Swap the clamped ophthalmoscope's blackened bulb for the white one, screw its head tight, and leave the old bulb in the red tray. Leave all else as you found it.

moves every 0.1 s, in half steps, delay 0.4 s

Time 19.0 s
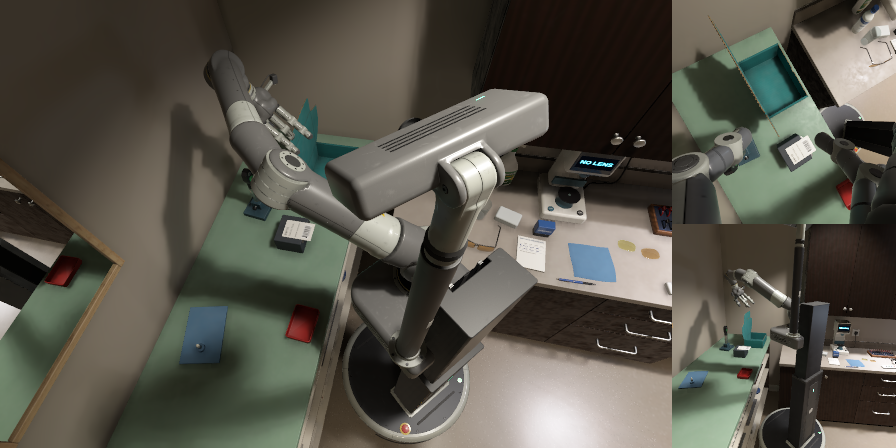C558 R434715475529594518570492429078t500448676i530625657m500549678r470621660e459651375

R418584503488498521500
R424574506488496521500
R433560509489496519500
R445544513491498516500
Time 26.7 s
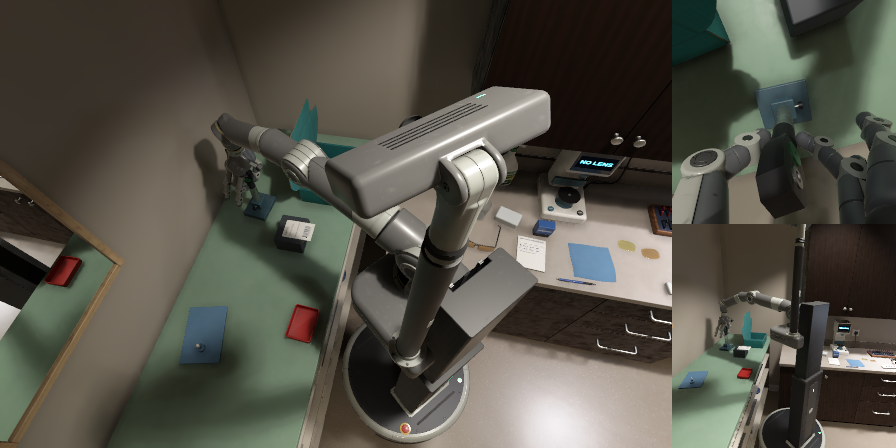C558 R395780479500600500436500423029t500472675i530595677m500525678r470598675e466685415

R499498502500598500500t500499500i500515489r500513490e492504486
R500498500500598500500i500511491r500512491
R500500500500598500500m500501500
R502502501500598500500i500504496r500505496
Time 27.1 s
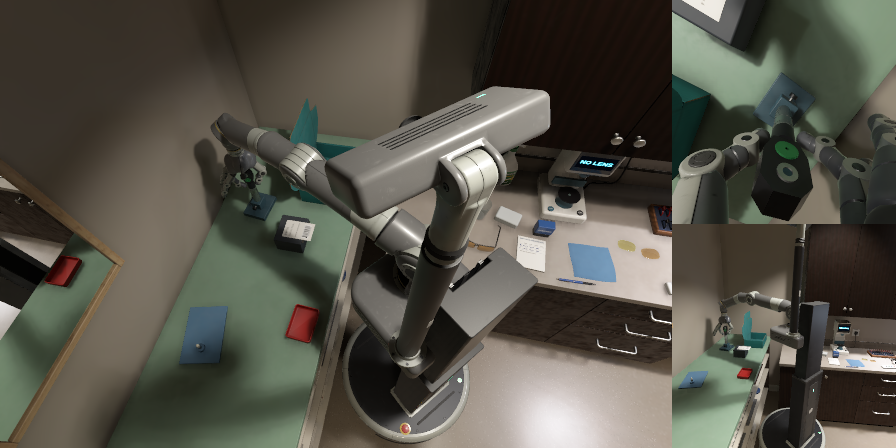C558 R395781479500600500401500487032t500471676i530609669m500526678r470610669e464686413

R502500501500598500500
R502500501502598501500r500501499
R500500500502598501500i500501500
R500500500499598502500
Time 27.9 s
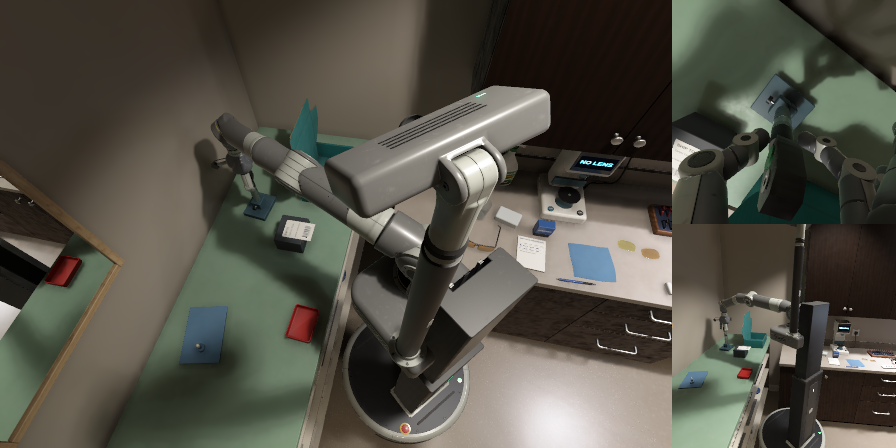C558 R395780479500600500482500598034t500470676i530625657m500527678r470624658e461687410

R502500501500604500500e492510489
R502500501500602500500
R501500498500602500500
R499498497500602500500
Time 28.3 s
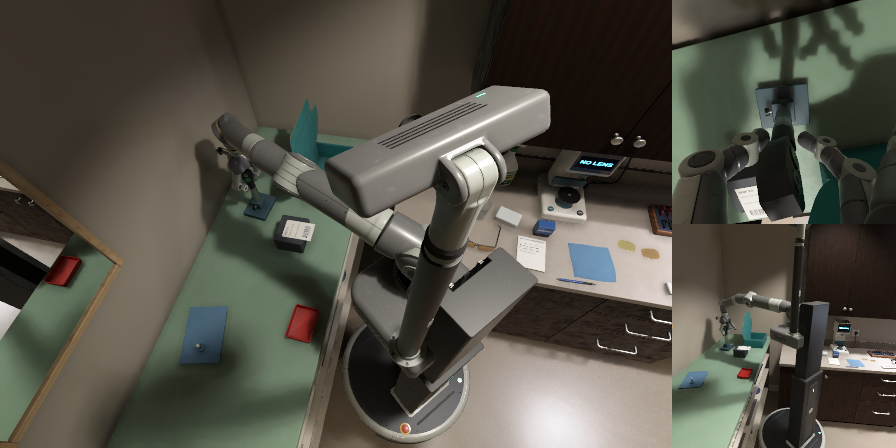C558 R395780479500600500557500582034t500470676i530625657m500527678r470624657e460688408

R501500498500600500500
R500500500500598500500
R500500500500598500500
R500500500501592498500
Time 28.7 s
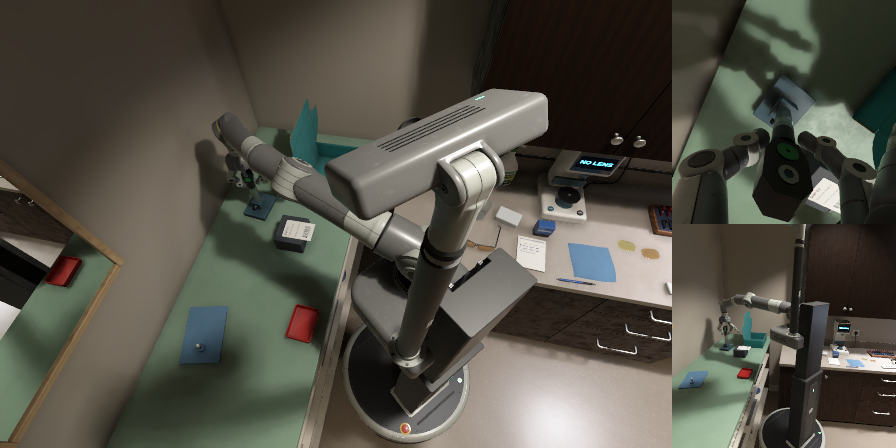C558 R396780479500600500599500516034t500470676i530625657m500527678r470624657e458690406

R500500500501574498500
R498500499500552500500
R500500500500526500500
R500500500
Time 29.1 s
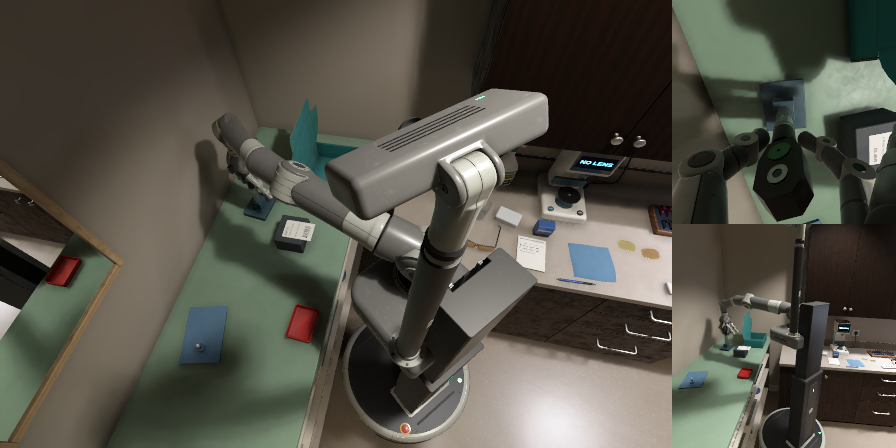C558 R396780479500600500578500437034t500470676i530625657m500527678r470624657e457692404

hold
hold
R500500500500496500500t500504500m500495500
hold
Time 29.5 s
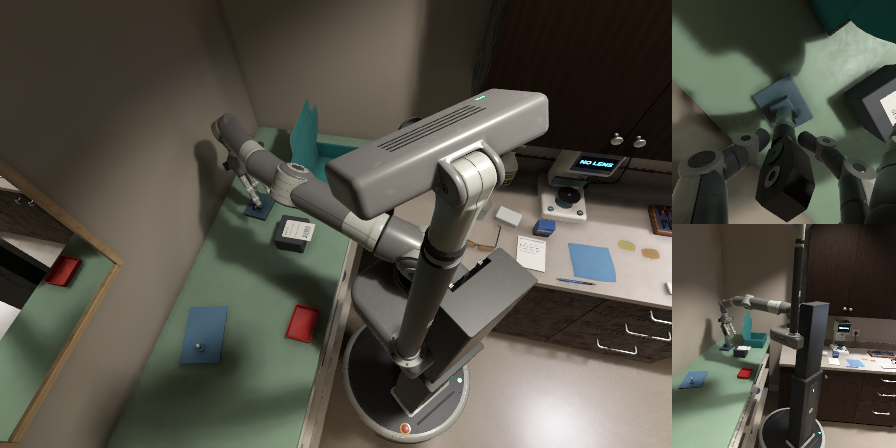C558 R396780479500600500560500420034t500470676i530625657m500527678r470624657e457693404

R500500500500496500500t500504500m500495500
R500498500500494500500t500504500m500499500
R502498501500492500500t500504500
R502500501499488502500t500501500
R502500501500474500500t500506498i500498501m500487496r500498502
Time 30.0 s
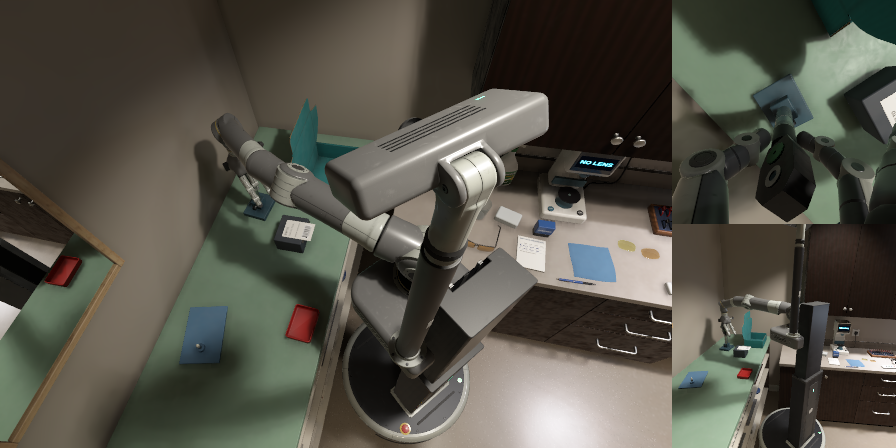C558 R396780479500600500562500422028t500473676i530625657m500524678r470624657e457693404

R501500498500454500500t500513495i500495505m500476491r500493506
R500500500500430500500t500519492i500492506m500468486
R500498500500410500500i500492506r500492506
R500496500500400500500t500519493i500492506r500492506
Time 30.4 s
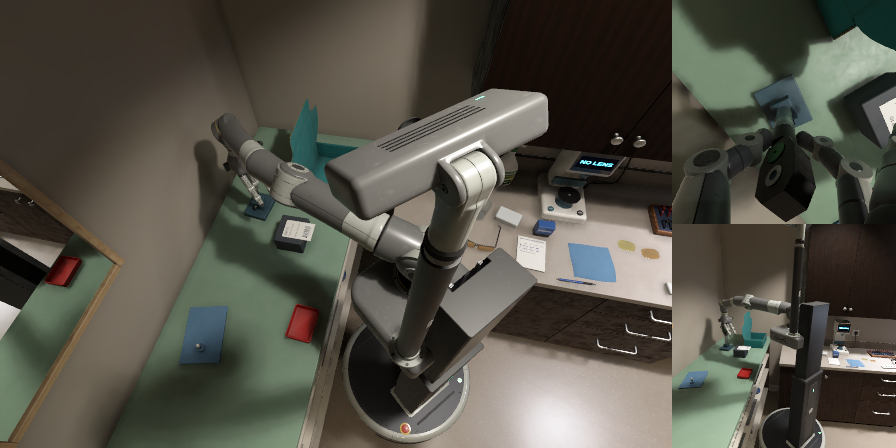C558 R396780479500600500567500426026t500475676i530625657m500525679r470624657e457692404

R501496503500398500500i500492506r500492506e503496502
R501496503500398500500i500492505r500492505
R502496501500398500500i500492505r500492505
R501496503499398502500i500492505r500492505
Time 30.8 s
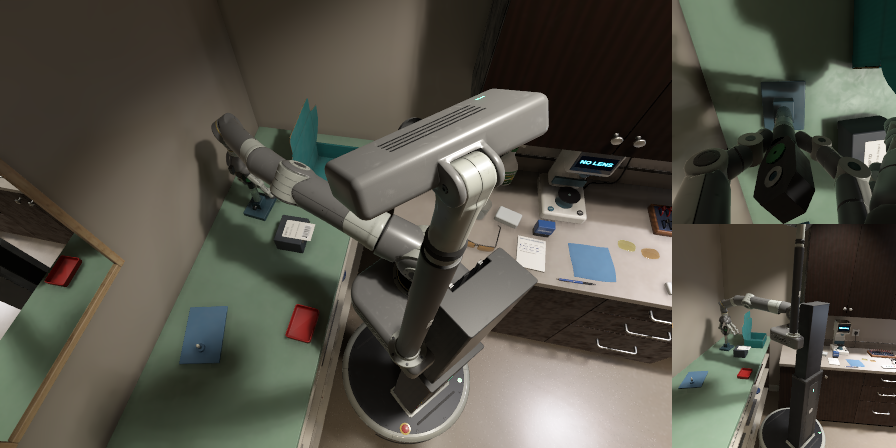C558 R396780479500600500597500477022t500476675i530616664m500521678r470616664e458690405

R501496503499396502500i500492505r500492505
R499496502500396500500i500492505
R499496502500398500500
R501496503500398500500
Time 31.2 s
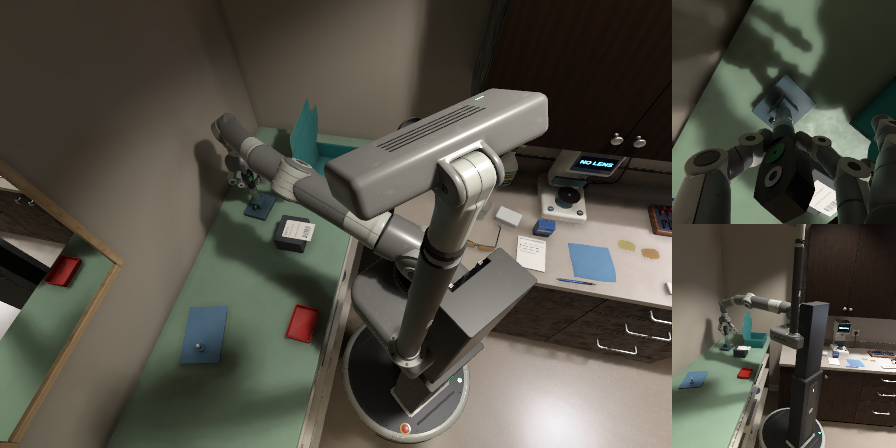C558 R396780479500600500590500544022t500476675i530608669m500521678r470607670e458690406

R501496503500398500500
R499496502500398500500
R499496502500396500500
R499496502500396500500
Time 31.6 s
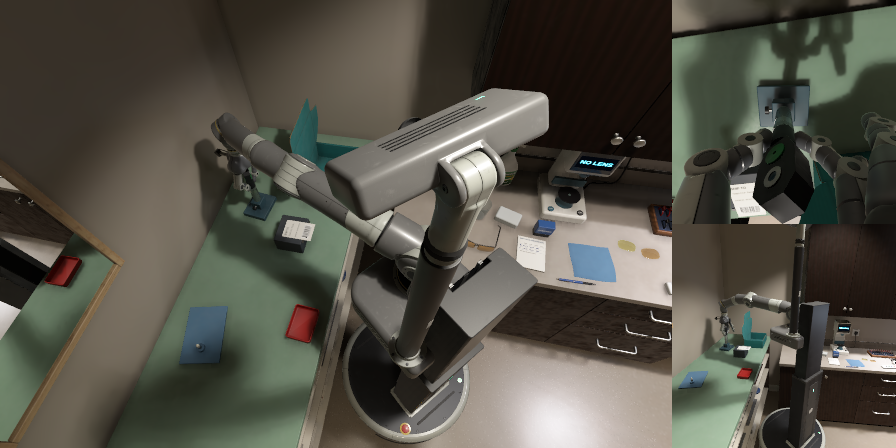C558 R395780479500600500522500598022t500475675i530599675m500521678r470600675e460688409

R499496502500396500500
R499496502499398502500
R499496502499398502500
R499496502502396501500
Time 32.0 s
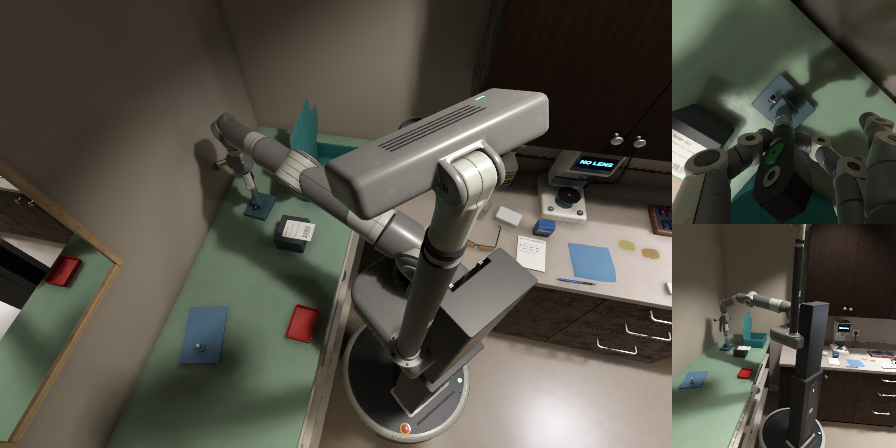C558 R395780479500600500445500584022t500475676i530598675m500521678r470600675e462687411

R499496502502396501500
R499496502500396500500
R499496502500396500500
R499496502500398500500
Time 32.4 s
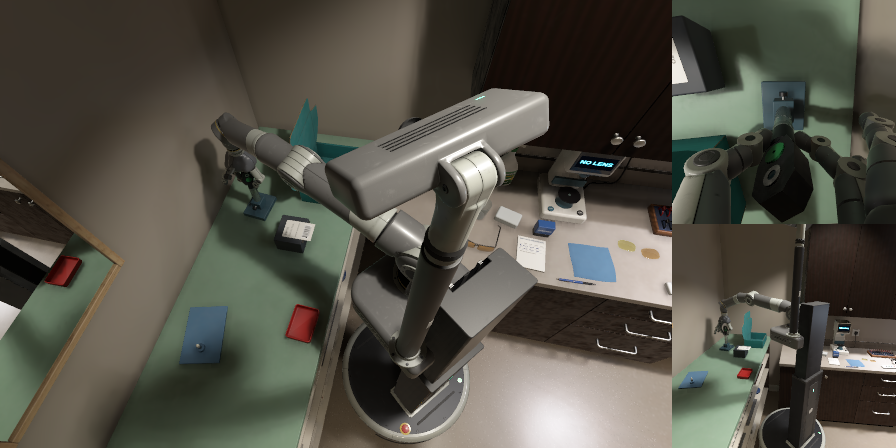C558 R395780479500600500402500520022t500475676i530598675m500521678r470600675e464685412

R499496502500400500500
R499496502500418500500
R499496502502440501500
R499496502502466501500
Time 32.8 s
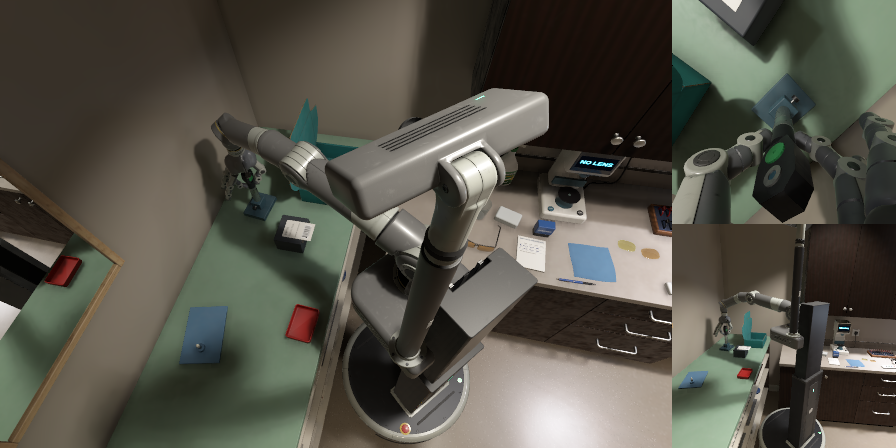C558 R395780479500600500412500452022t500475676i530598675m500521678r470600675e465685414

hold
hold
R497496501500504500500t500516494m500477491
R497496501500506500500t500506498m500491497
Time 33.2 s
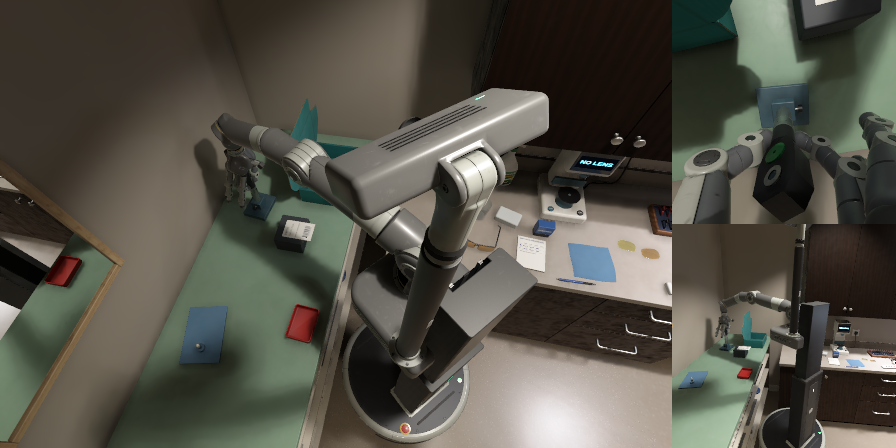C558 R396780479500600500460500408022t500475676i530598675m500521678r470600675e467684415

R499496502500508500500t500499500m500501500
R497498501500512500500t500498500m500502500
R497498501500528500500t500497500m500502500
R500500500500548500500t500496500m500503500
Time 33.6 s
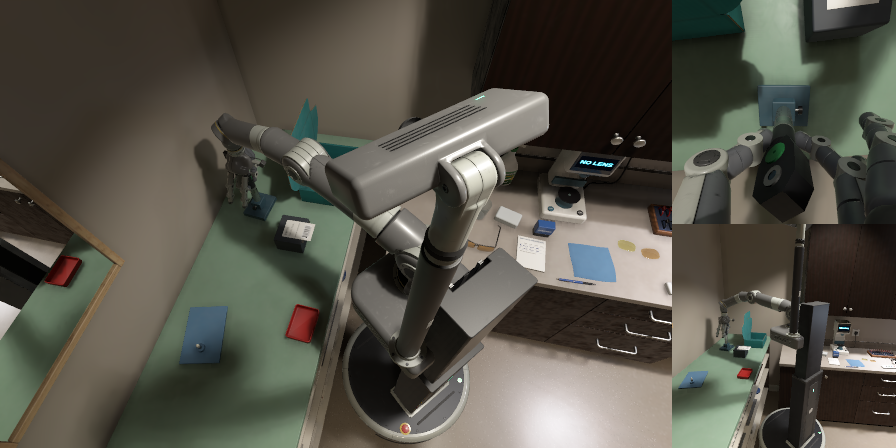C558 R396780479500600500461500408022t500475676i530598675m500521678r470600675e466684415

R500502500500572500500e492502486
R500502500500590500500t500499500i500502499r500502499
R498502499500598500500i500514492m500502500r500513492
R502502501500598500500t500499500i500520487r500518488
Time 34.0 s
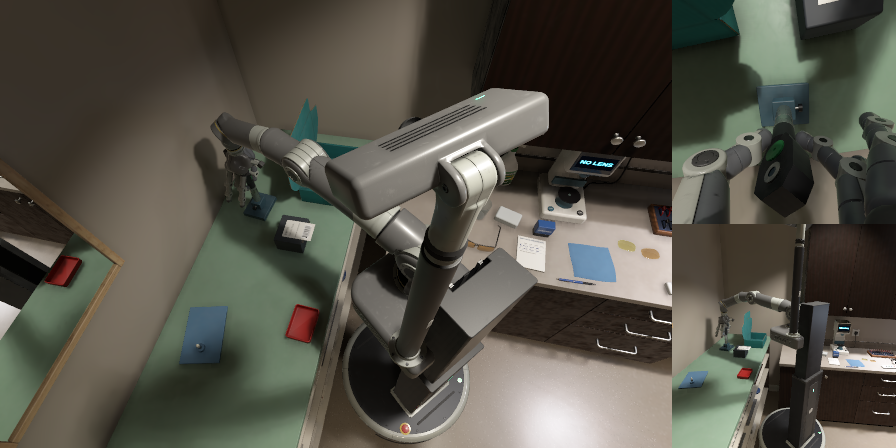C558 R395780479500600500451500413028t500473676i530598675m500524678r470600675e466685415

R502500501500598500500i500519487r500517488
R500500500500598500500r500512491
R500500500500598500500i500508493r500508493
R501500503500598500500i500505495r500505495
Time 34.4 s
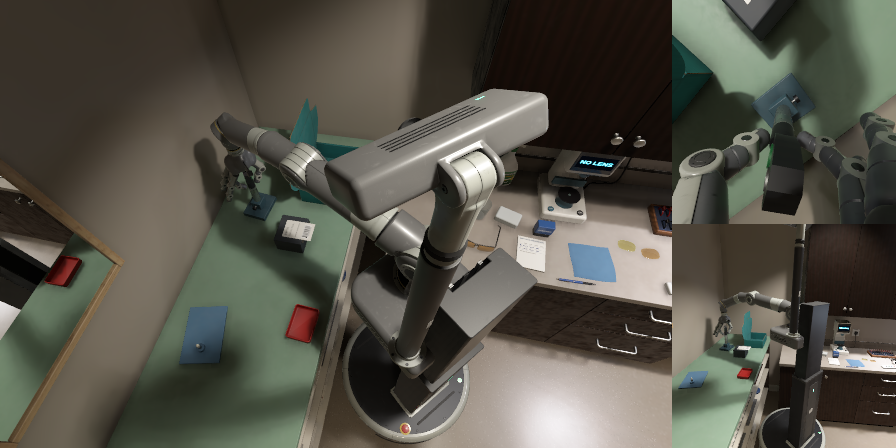C558 R395780479500600500405500468033t500471676i530605672m500527679r470606671e464686413

R502498501500598500500i500504496r500502498
R500500500500598500500r500505496
R500500500502598501500i500502499r500505496
R502500501502598501500r500505496
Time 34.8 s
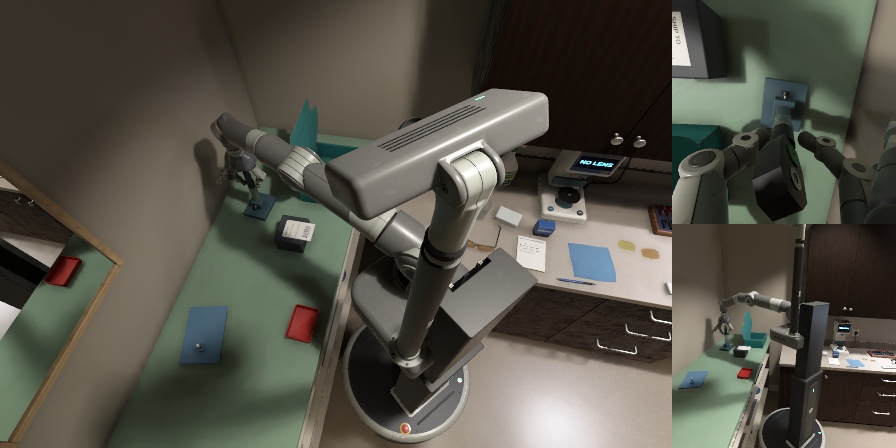C558 R395780479500600500409500542034t500470676i530621660m500528679r470621660e463687412

R502498501499600502500
R503500499499600502500r500501499
R502502501500602500500
R500500500500602500500
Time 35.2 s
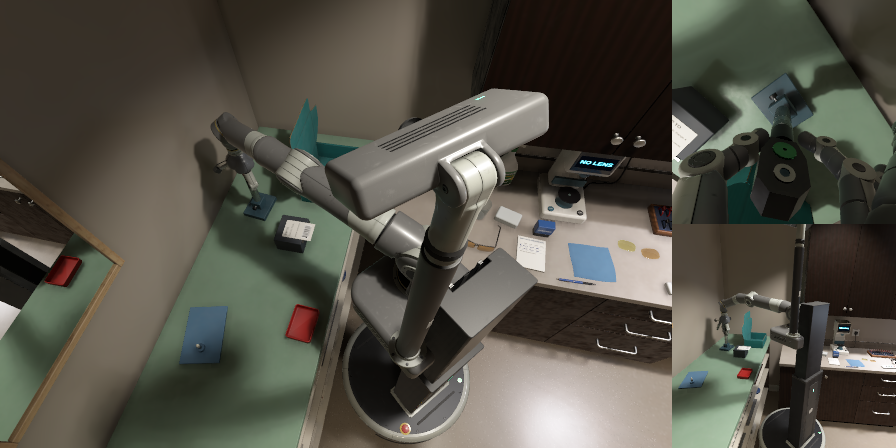C558 R395780480500600500463500593034t500470676i530625656m500528679r470624658e461687410

R501500498500602500500
R501500498500602500500
R500500500500604500500
R500498500500604500500e489512487
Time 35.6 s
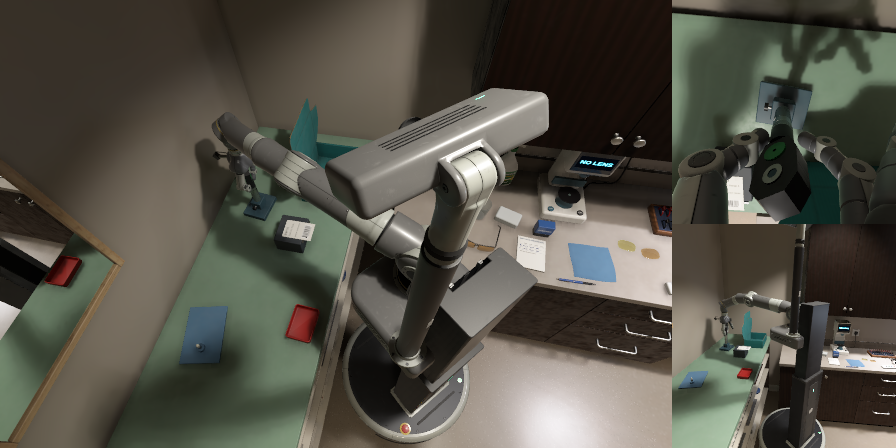C558 R396780480500600500531500595034t500470676i530625657m500528679r470625657e460688409

R501500498500602500500
R501500498500600500500
R500500500500598500500
R500500500500596500500
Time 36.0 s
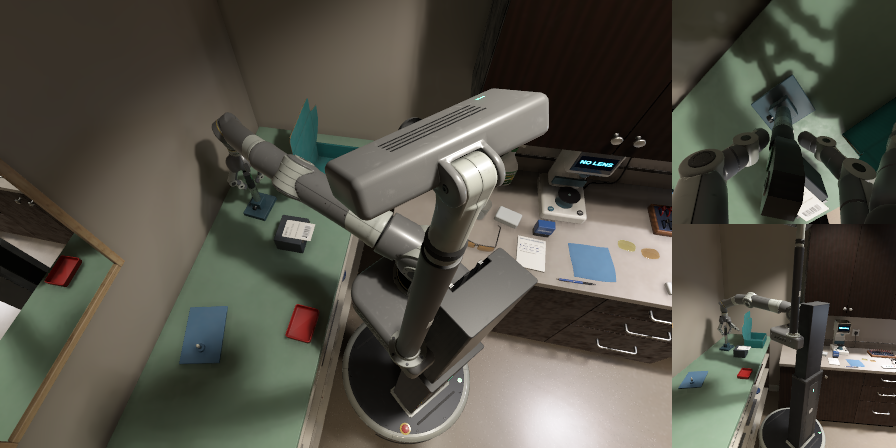C558 R396780479500600500594500535034t500470676i530625657m500528679r470625657e458690406

R500500500500592500500
R498500499501574498500
R498500499501550498500
R500500500500524500500
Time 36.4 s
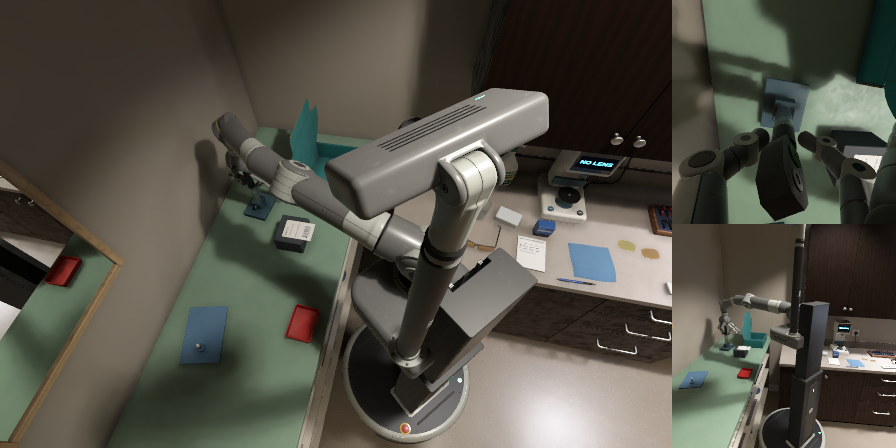C558 R396780479500600500592500460034t500470676i530625657m500528679r470625657e457691404

hold
R502498501500500500500
R500498500
R500500500
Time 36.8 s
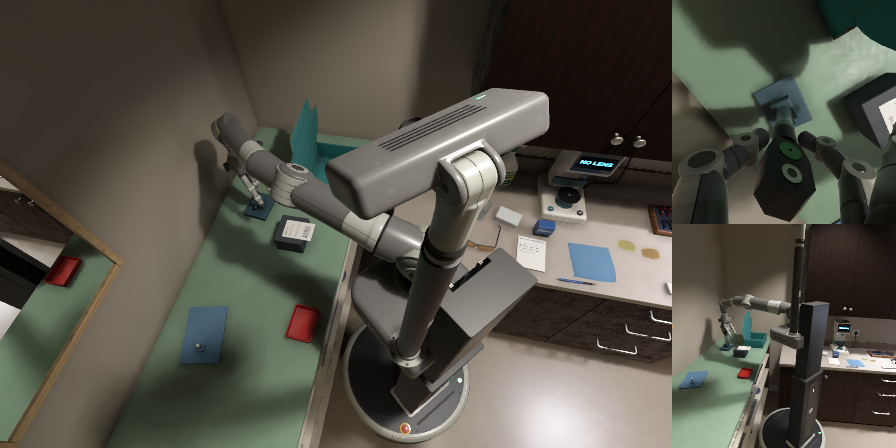C558 R395780479500600500563500423034t500470676i530625657m500528679r470625657e456693403

Rt500505500m500494500
R500500500500498500500
R500500500500496500500t500505500m500494500
R500500500500494500500t500505500m500499499
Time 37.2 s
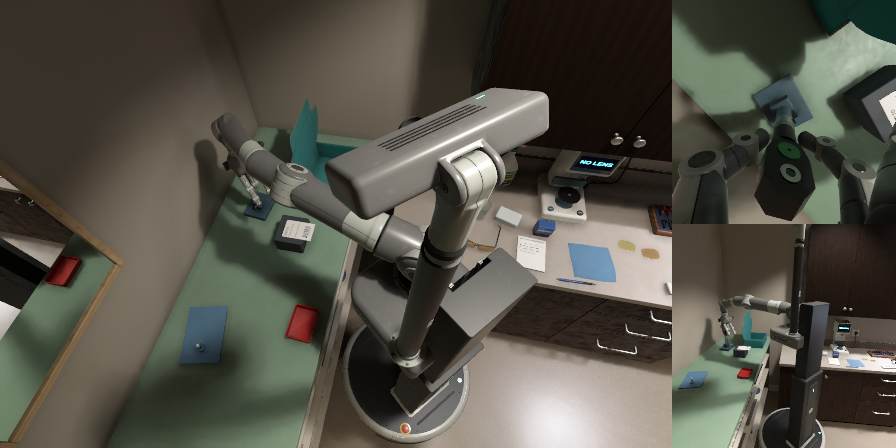C558 R396780479500600500561500421034t500470676i530625657m500528679r470625657e456693403

R500500500500494500500t500501500m500496499
R502500501500494500500t500508497i500498502m500485494r500497503
R502500501500486500500t500515494i500494505m500473489r500493506
R500498500500470500500t500520492i500491508m500468486r500493506
R500498500500450500500i500492507r500492506
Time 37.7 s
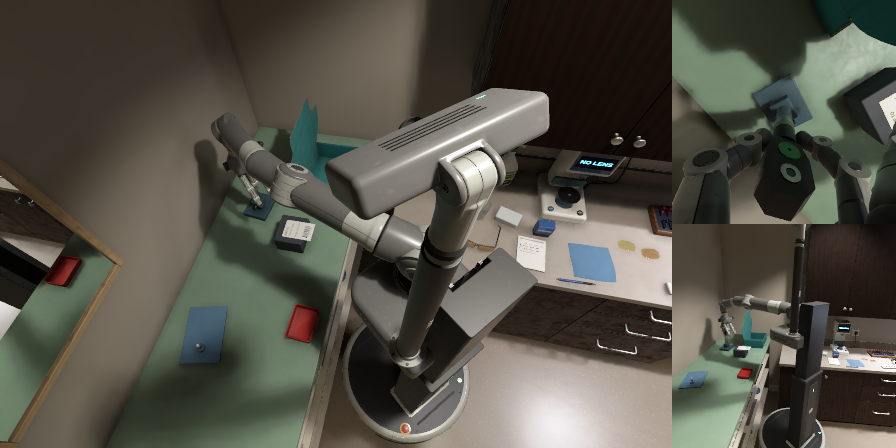C558 R396780479500600500563500422026t500474676i530625657m500524679r470625657e456693403

R502498501500426500500i500492506r500492506
R502496501500408500500i500492506r500492506
R501496503499400502500i500494504r500492505
R501496503499396502500i500498501r500492505
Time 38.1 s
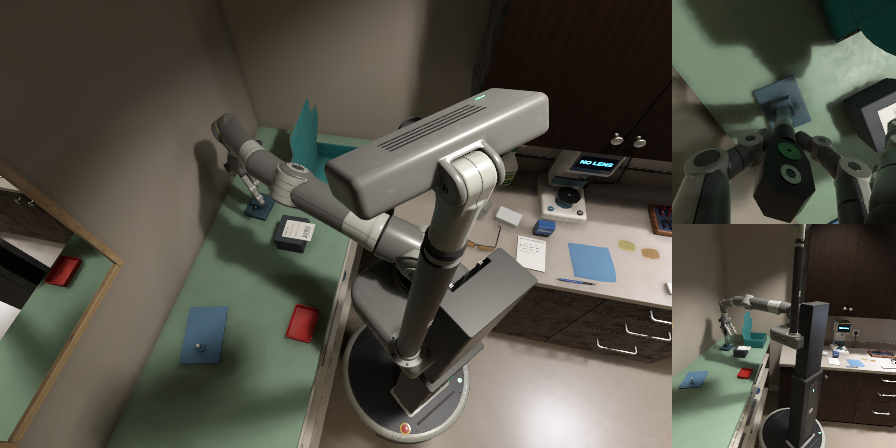C558 R396780479500600500573500431023t500476675i530620661m500522678r470620661e457692404

R501496503500396500500r500492505
R501496503502398501500i500502499r500492505
R501496503502398501500
R501496503500396500500
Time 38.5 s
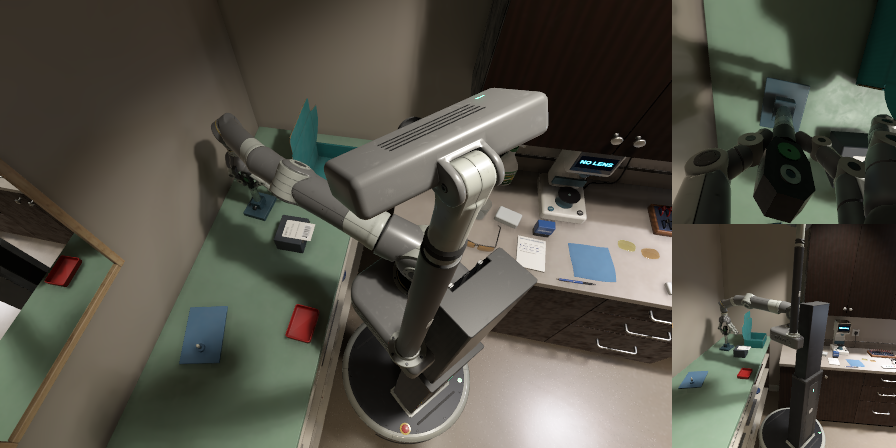C558 R396780479500600500599500490022t500476675i530609670m500521678r470611668e458690405

R498496503500396500500
R498494503500396500500e505500507
R499494502500398500500
R499496502500398500500
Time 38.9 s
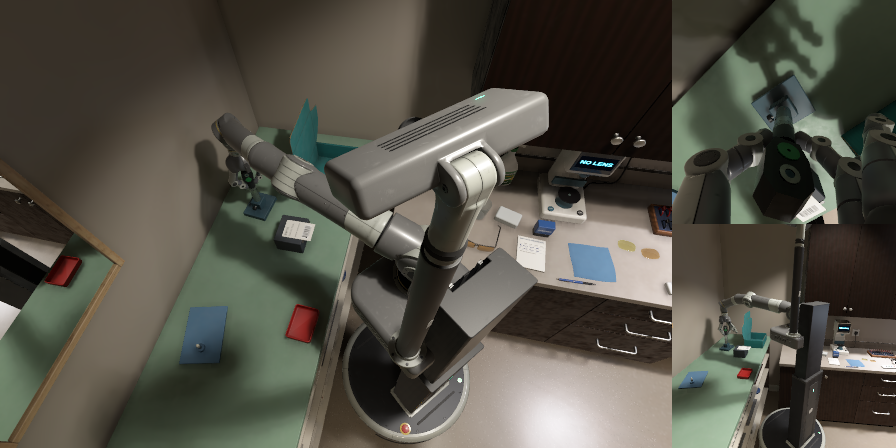C558 R396780479500600500577500564022t500476675i530605672m500521678r470601674e459688407

R499496502499398502500
R499496502500396500500
R499496502500396500500
R499496502500398500500
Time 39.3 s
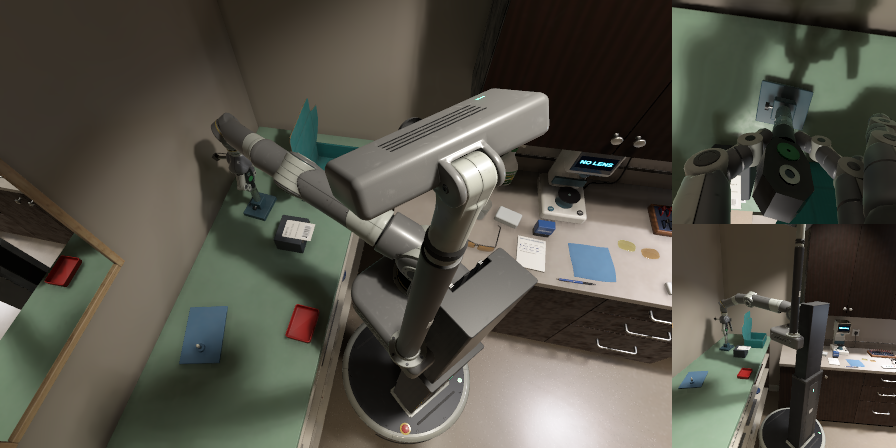C558 R396780479500600500508500600022t500475676i530607671m500521678r470600675e460688408

R499496502500398500500
R499496502500396500500
R499496502500396500500
R499496502500398500500
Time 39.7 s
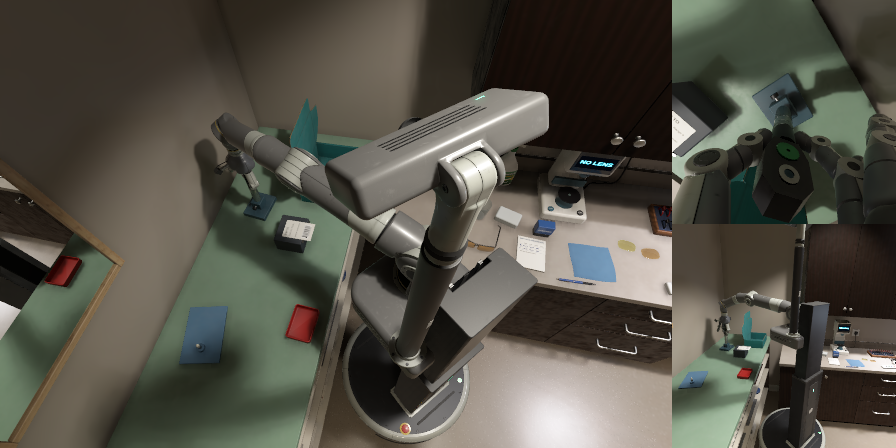C558 R395780479500600500427500568022t500475676i530607671m500521678r470600675e463686411

R499496502500398500500
R500496500500396500500
R500496500500396500500
R499496502500402500500
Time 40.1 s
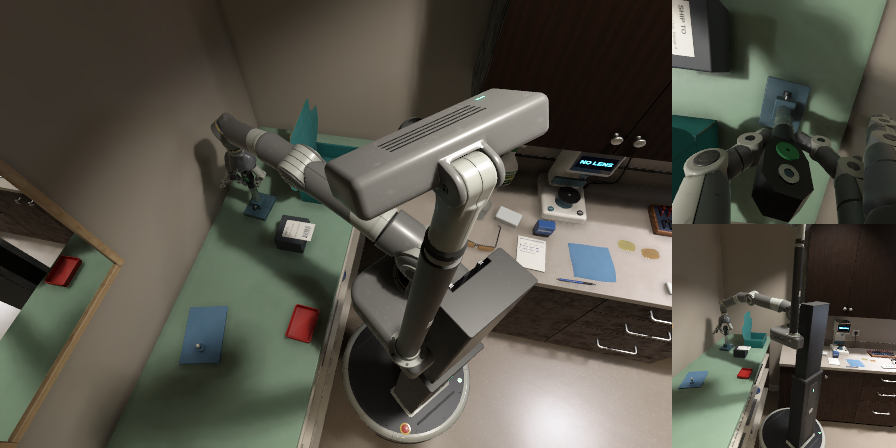C558 R395780479500600500400500496022t500475676i530607671m500521678r470600675e464685413

R499496502500422500500
R499496502500446500500
R499496502500472500500
hold
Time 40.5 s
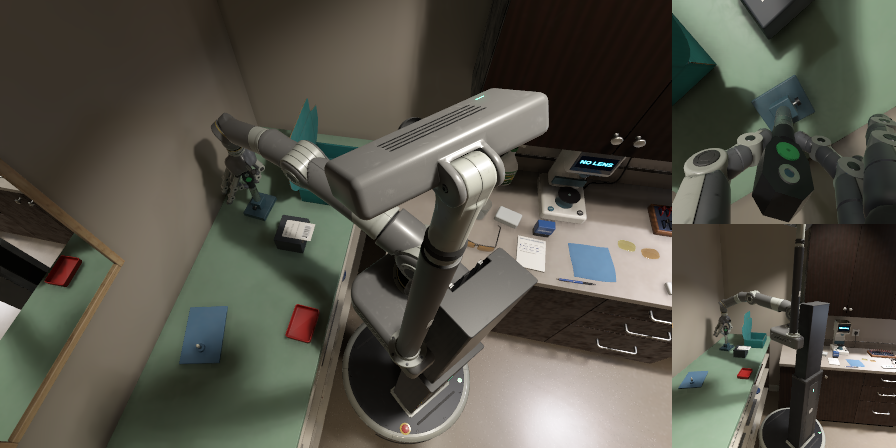C558 R395780479500600500426500433022t500475676i530607671m500521678r470600675e466685414

hold
Rt500514495m500479492
R499496502502506501500t500504499i500501500m500494498
R499496502502508501500t500499500m500501500
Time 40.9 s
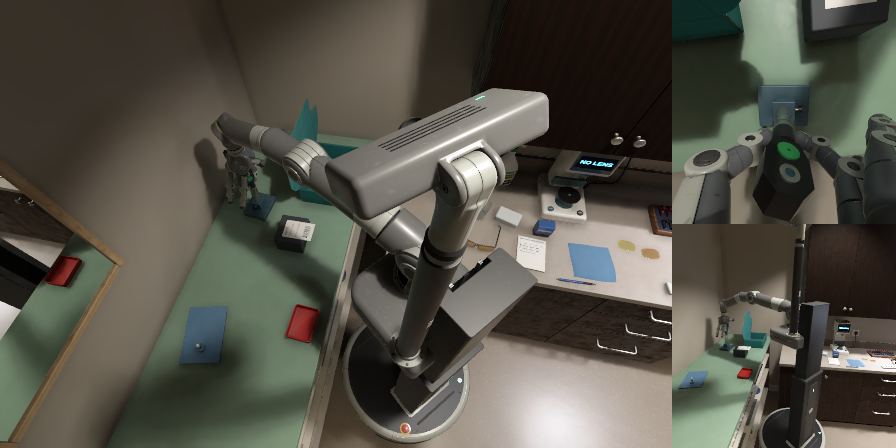C558 R395780479500600500462500408022t500475676i530607671m500521678r470600675e466685416

R499498502500512500500t500498500m500502500
R498498499500530500500t500496500m500502500
R500500500500550500500t500496500i500499501m500502500
R500500500500574500500i500498502e491504488
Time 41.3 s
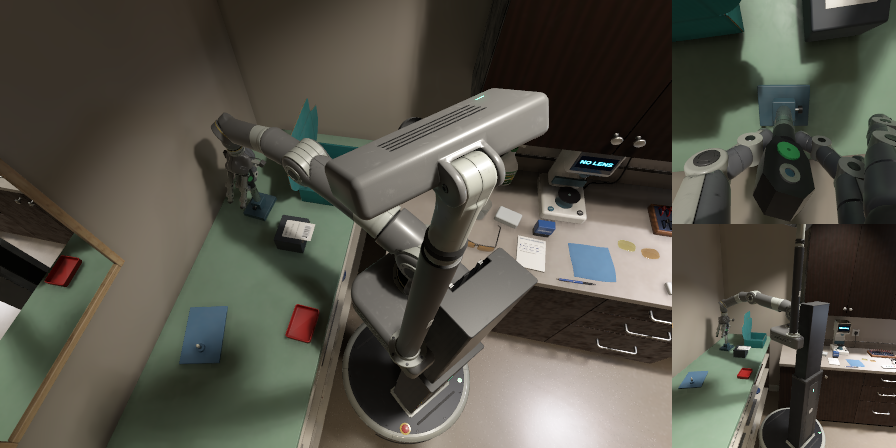C558 R396780479500600500460500408024t500475676i530607671m500522678r470600675e467685416

R500502500500592500500t500499500i500499501
R499502497500600500500i500502499m500502500r500503498
R500502500500602500500i500510493r500513491
R502500501500602500500i500508494r500515490
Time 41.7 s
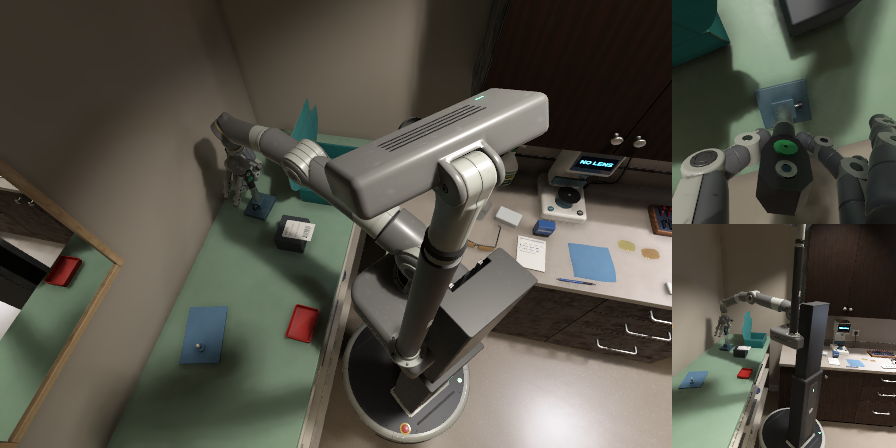C558 R395780479500600500429500429031t500471676i530607671m500525679r470600675e465685414

R502500501500600500500i500513490r500516489
R500500500499600502500i500510492r500512491
R500500500499600502500i500509493r500510492
R502500501500600500500i500505495
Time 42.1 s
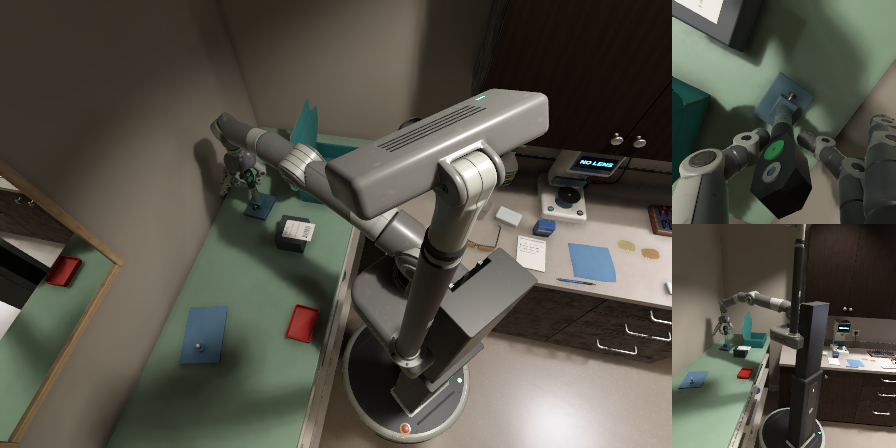C558 R395780479500600500400500499033t500470676i530613667m500527679r470609668e464686412

R502500501500602500500r500504497
R502500501500602500500i500504497
R502500501500600500500
R500500500500600500500
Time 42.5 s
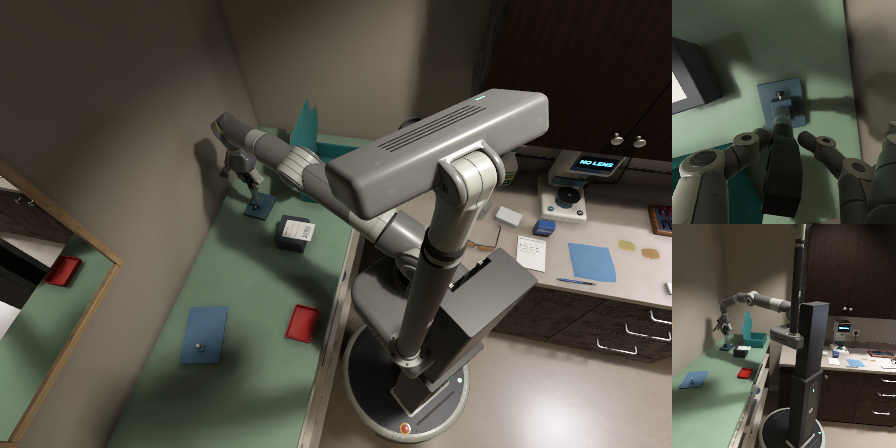C558 R395780479500600500422500562033t500470676i530622660m500527679r470622659e463686411

R500500500500600500500i500502498
R500500500500600500500
R502500501500600500500
R501500498500600500500
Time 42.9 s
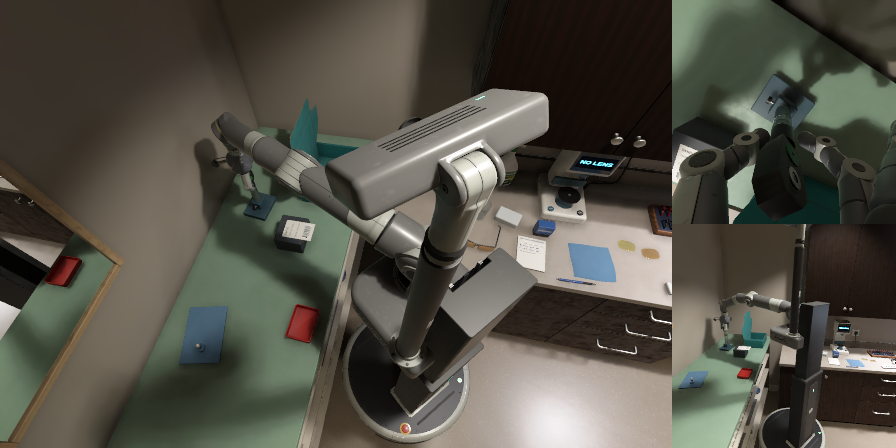C558 R395780480500600500488500599033t500470676i530624658m500527679r470625657e461687410

R501500498500600500500e490506485
R501498498500596500500
R500500500502578501500
R502500501502556501500
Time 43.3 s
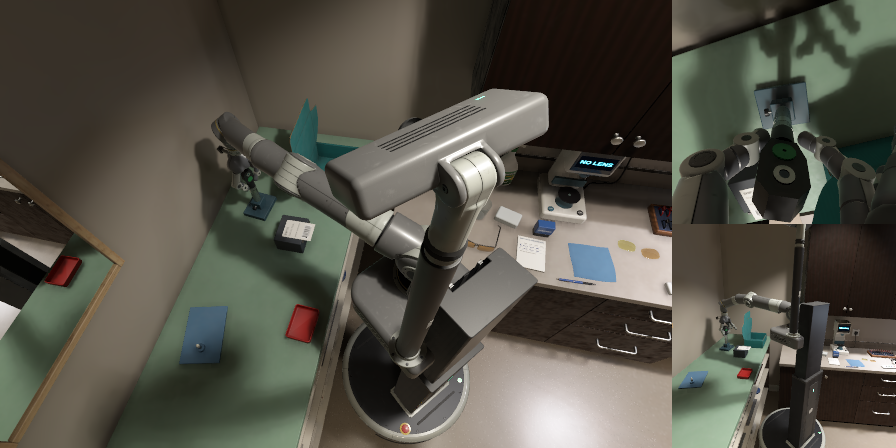C558 R396780479500600500569500573033t500470676i530625656m500527679r470624657e460689408

R500500500500528500500
hold
R500500500500500500500
R500498500
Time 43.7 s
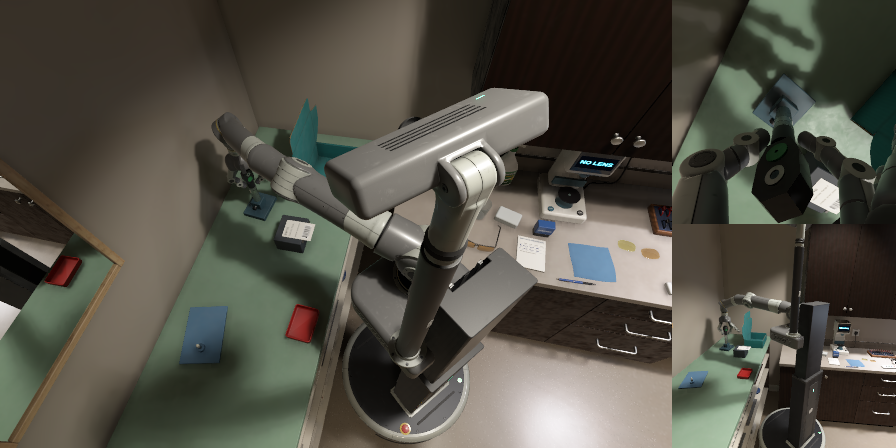C558 R396780479500600500598500521033t500470676i530625656m500527679r470624657e458689405

hold
Rt500505500m500494499
R500500500500498500500
R500500500500496500500t500505500m500494500
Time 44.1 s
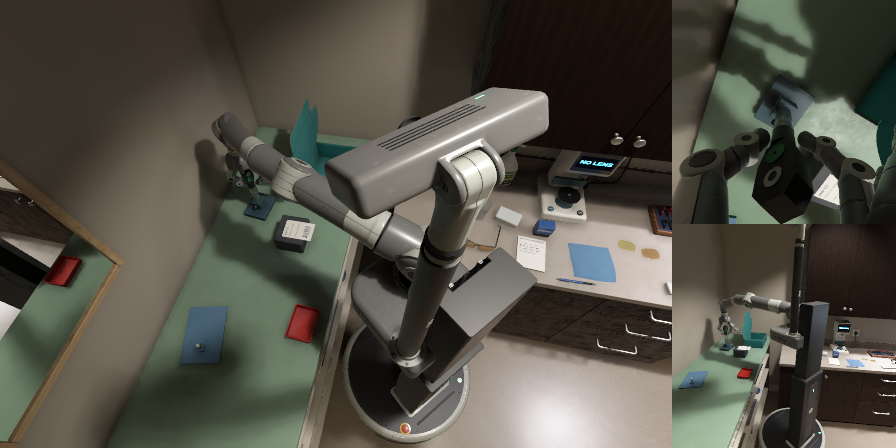C558 R396780479500600500599500517033t500470676i530625656m500527679r470624657e458689405

R500500500500494500500t500501500m500499500
R500500500500494500500t500508497i500496503m500488496r500498501
R500500500500494500500t500515494i500493506m500477490r500495504
R500500500500488500500t500520492i500493506m500470486r500493506
